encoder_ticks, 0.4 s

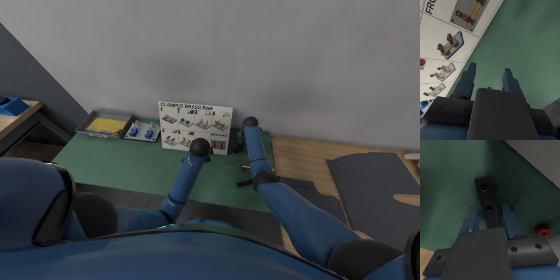R joints -10 33 63 0 -95 -125, 621 -124 856, 0 0 -100, 72 70 0, 46. L joints -23 2 125 -9 -108 -46, 457 91 963, 35 1 -94, -85 -42 -32, 51. Torso joints 705. Base. Head 9 54. Camera 102 11 1621, 57 9 -81, 15 -99 0
1938,2423,2760,2047,963,631,46,1787,2072,3475,1948,814,1524,51,705,0,0,2048,2146,2667

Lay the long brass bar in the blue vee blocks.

1938,2424,2757,2047,965,631,6,1787,2072,3475,1948,814,1524,51,705,0,0,2048,2146,2667
